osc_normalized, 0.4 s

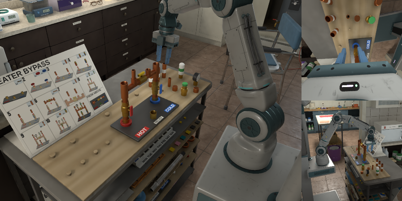R 525 -216 197, 1 13 -99, -100 10 0, 36. Base. Camera 55 705 696, 41 -71 -58, -86 -51 2

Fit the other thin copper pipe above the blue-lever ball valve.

[-0.011, -0.373, -0.453, 0.057, 0.005, -0.010, 0.34, 0.000, 0.000, 0.000]
